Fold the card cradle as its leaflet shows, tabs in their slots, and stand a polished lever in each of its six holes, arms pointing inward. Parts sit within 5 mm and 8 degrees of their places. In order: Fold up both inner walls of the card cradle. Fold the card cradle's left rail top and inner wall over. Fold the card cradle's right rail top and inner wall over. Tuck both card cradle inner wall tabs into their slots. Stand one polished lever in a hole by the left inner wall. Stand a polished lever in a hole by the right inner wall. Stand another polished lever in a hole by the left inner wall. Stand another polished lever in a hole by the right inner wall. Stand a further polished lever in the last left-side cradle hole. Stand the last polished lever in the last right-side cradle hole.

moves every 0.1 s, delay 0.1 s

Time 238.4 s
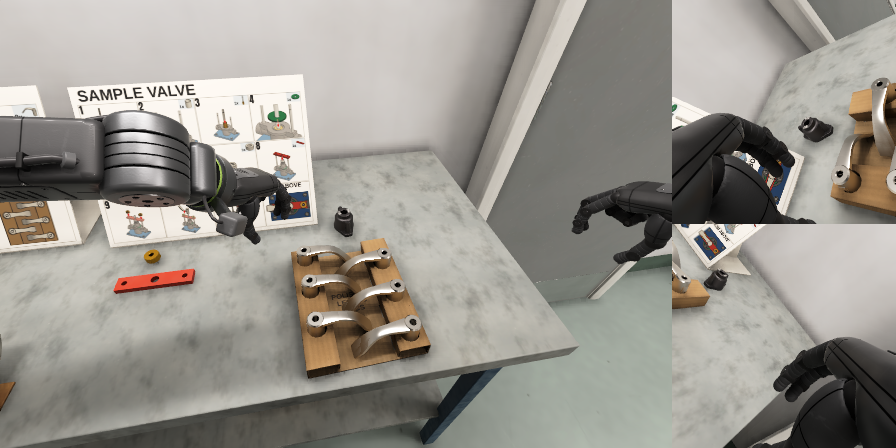C544 R587577319493599512452486587044t513511604i520567605m505567606r492533555l482532550e626544224 L470579329503599511445511417044t513489605i520433606m505432606r492466555l482467550e384533280

L457502492500517496500
L476501495500510498500
hold
hold
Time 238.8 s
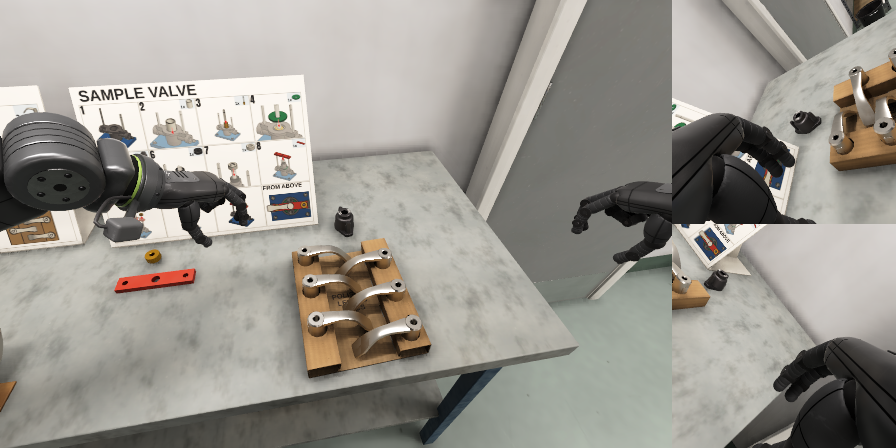C544 R587577319493599512452486587044t513511604i520567605m505567606r492533555l482532550e626544224 L455580327511599510429515431044t513489605i520433606m505432606r492466555l482467550e374551265

L500499499
hold
hold
hold
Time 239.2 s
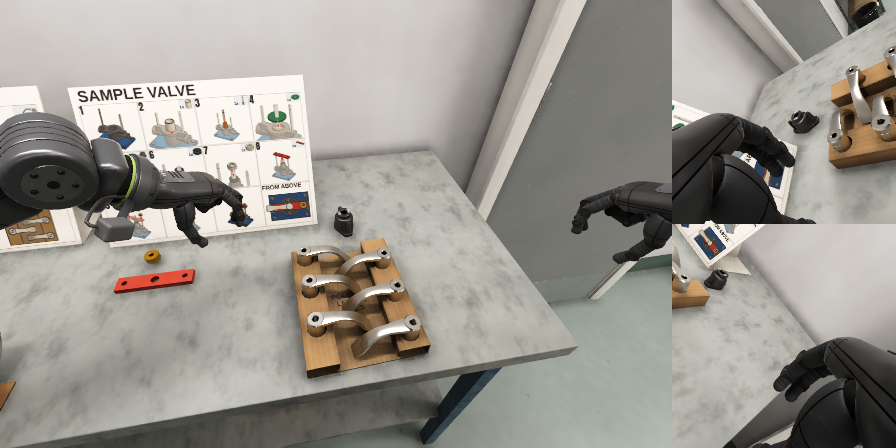C544 R587577319493599512452486587044t513511604i520567605m505567606r492533555l482532550e626544224 L454580327510599510428514432044t513489605i520433606m505432606r492466555l482467550e373552264

hold
hold
hold
hold
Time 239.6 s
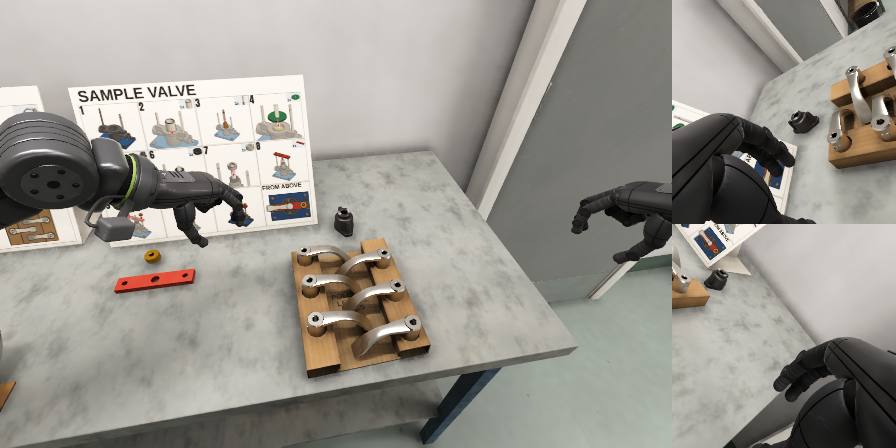C544 R587577319493599512452486587044t513511604i520567605m505567606r492533555l482532550e626544224 L454580327510599509428514432044t513489605i520433606m505432606r492466555l482467550e373552264

hold
